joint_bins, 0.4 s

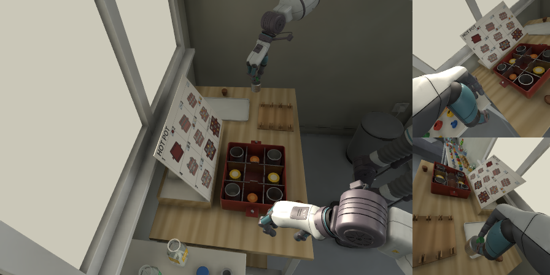R joints 104 64 -103 108 87 -37 -9, 665 -245 168, 0 0 -100, 62 78 0, 4, tips 21 39 153, 24 74 155, 9 54 79. L joints -2 66 23 117 69 -63 2, 549 514 214, 0 0 -100, -97 25 0, 44, tips 21 -26 153, 30 -90 155, 6 -90 154. Torso joints 506. Base. Camera 654 819 928, 18 -64 -74, -98 -18 -9

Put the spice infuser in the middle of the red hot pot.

128 100 129 138 84 123 190 0 128 128 128 128 128 128 128 129 128 128 128 128 128 128 128 128 93 128 128 128 128 128 128 128 128 128 128 128 128 128
